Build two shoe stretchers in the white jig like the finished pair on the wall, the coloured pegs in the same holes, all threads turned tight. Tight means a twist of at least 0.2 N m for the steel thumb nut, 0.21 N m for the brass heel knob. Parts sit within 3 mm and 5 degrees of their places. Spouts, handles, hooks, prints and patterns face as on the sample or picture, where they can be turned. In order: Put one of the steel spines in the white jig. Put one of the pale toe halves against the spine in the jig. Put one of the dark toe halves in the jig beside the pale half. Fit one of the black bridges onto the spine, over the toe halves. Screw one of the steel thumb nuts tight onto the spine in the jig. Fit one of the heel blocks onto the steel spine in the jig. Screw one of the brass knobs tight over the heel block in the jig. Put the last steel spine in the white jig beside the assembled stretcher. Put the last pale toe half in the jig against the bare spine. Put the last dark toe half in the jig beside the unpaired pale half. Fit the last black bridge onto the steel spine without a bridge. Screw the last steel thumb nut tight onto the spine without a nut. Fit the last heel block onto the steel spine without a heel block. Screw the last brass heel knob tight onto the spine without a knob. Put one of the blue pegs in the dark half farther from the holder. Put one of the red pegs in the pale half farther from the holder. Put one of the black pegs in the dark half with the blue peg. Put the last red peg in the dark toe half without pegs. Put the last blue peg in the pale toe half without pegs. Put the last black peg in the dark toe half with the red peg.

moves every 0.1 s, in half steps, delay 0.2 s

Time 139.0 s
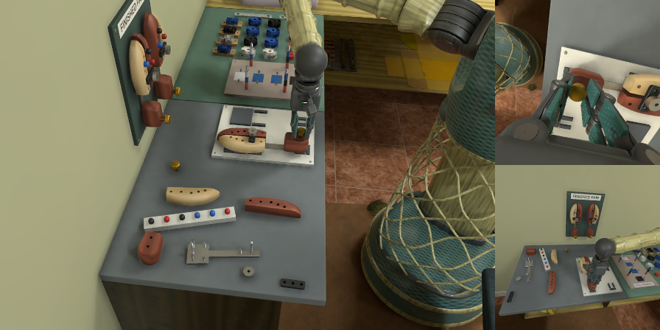C545 R546710500500600500407500537025e550646619

R500506498500602500500
R500506498500602500500
R502506500500602500500
R502504500500602500500
R502504500500602498500
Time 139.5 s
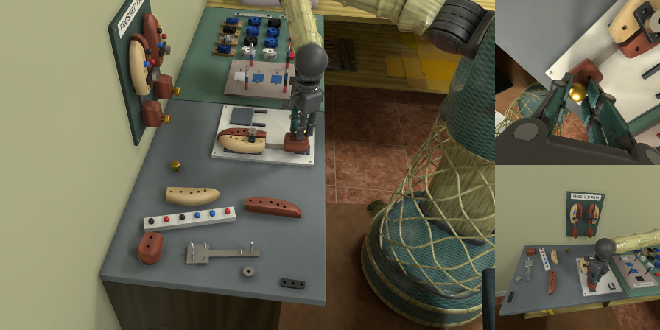C545 R546710500500600500476500597025e550646619

R500504500500604498500
R502504498502602500500
R502506498502602500500
R502506500502602500500
R502504500500588500500
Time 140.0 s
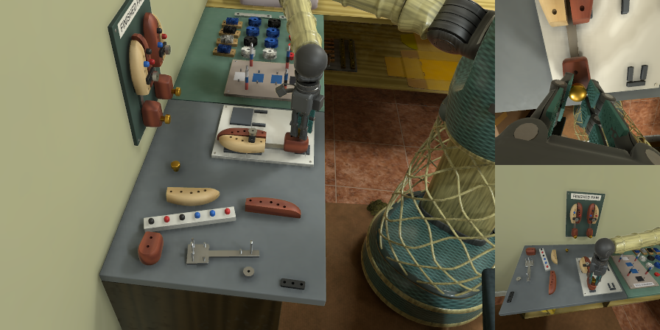C545 R546710500500600500566500576025e550646619

R502504500500568500500
R502504500500542500500
hold
hold
R502504500500500500512
